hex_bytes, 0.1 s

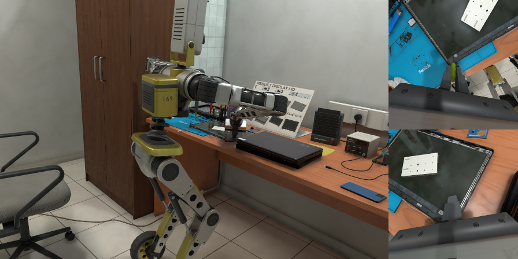R 245 548 1726, 7 78 63, 99 2 -14, 0. L 31 451 1907, -2 100 2, -6 2 -100, 10. Base. Camera 1320, 1 29 96, 100 -4 0

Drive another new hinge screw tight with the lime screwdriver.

800800800800800800FFF8008008008057FB52EFF8800800800
